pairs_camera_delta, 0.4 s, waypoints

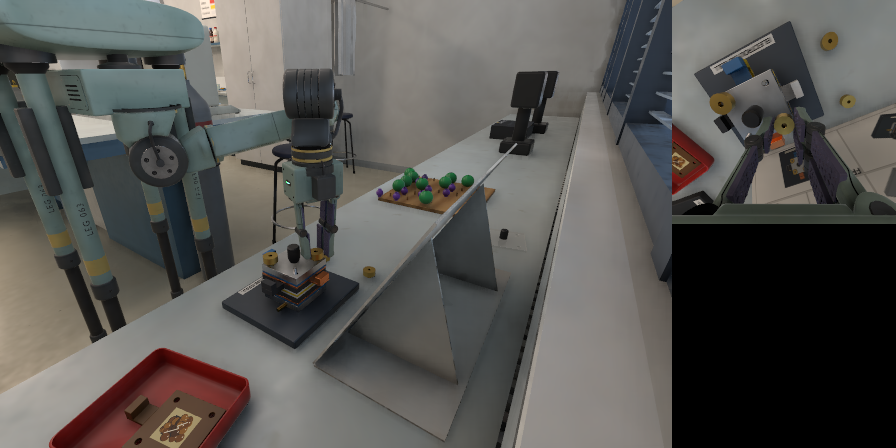R -36 37 577, 1 91 42, 87 -21 45, 25. Base. Camera 386, -1 -91 -42

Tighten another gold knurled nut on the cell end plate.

position x=-1 y=-7 z=-4 rotation rx=+0.0 ry=+0.1 rz=+0.0 grip=+14 | base forward=+0 left=+0 turn_left=+0.0
